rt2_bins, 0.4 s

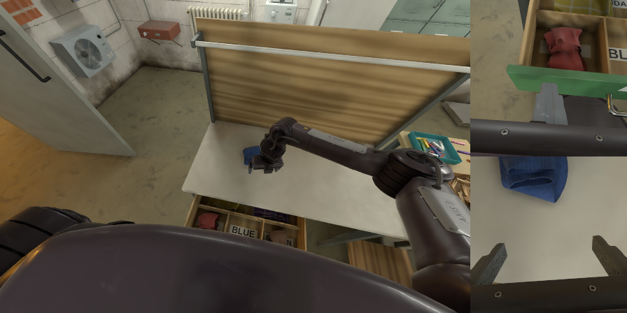R 488 -40 896, 14 3 -99, 27 -96 1, 110. L 91 217 808, 69 1 -73, 0 -100 -1, 0. Base. Head 12 56. Camera 123 16 1525, 55 11 -83, 20 -98 0

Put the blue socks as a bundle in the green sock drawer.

0 179 151 125 127 132 133 0 119 130 116 128 111 128 255 128 128 128 128 128
